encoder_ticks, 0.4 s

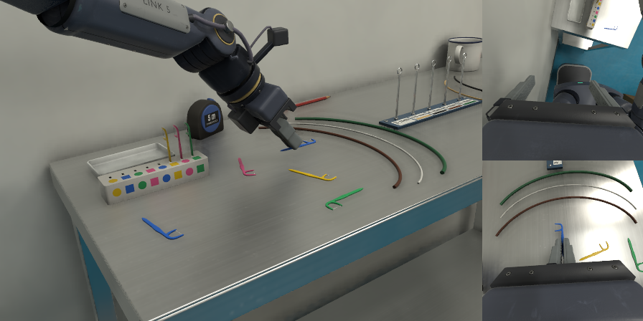R joints -27 81 -34 39 -9 35 38, 783 -36 834, 62 -11 -78, -17 -99 1, 4. L joints 41 -27 47 99 -1 92 3, 289 195 1176, 17 0 -99, 0 -100 0, 110. Torso joints 465. Camera 290 -514 1089, 58 72 -39, 76 -65 -6
1739,2972,1661,2492,1940,2449,2484,4,2515,1737,2588,3169,2040,3093,2078,110,465

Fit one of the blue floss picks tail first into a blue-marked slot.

1842,2747,1896,2782,1914,2355,2065,0,2515,1737,2588,3169,2040,3093,2078,110,465
